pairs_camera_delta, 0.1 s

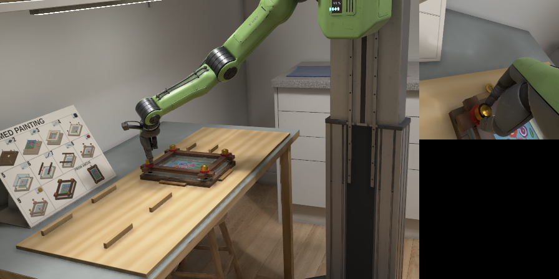R -210 67 1720, 11 94 32, -23 -28 93, 9, tips 11 30 125, 15 64 125, 7 45 62, -10 43 55. Base. Camera 648, -7 -95 -30

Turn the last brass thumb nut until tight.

position x=-4 y=-1 z=+0 rotation rx=+0.6 ry=-17.5 rz=-11.5 grip=+2 thumb thumb_x=-1 thumb_y=-2 thumb_z=+0 index index_x=+0 index_y=+3 index_z=+0 middle middle_x=+0 middle_y=+0 middle_z=+0 ring ring_x=+0 ring_y=-1 ring_z=+1 | base forward=+0 left=+0 turn_left=+0.0
